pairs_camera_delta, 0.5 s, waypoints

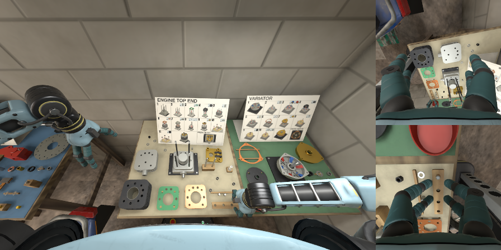R 233 361 572, 1 62 78, 1 78 -62, 21, tips 19 -19 131, 19 18 131, -19 18 131, -19 -18 131. L -327 85 468, 0 62 78, 18 -77 61, 112, tips 19 66 131, 19 -66 131, -19 -66 131, -19 66 131. Base. Head 0 52. Camera 1527, 0 -62 -78

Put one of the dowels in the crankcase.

R: position x=+1 y=+11 z=+15 rotation rx=+0.0 ry=-0.7 rz=-0.1 grip=+1 thumb thumb_x=+0 thumb_y=+0 thumb_z=+0 index index_x=+0 index_y=+0 index_z=+0 middle middle_x=+0 middle_y=+0 middle_z=+0 ring ring_x=+0 ring_y=+0 ring_z=+0 | L: position x=+0 y=+0 z=+0
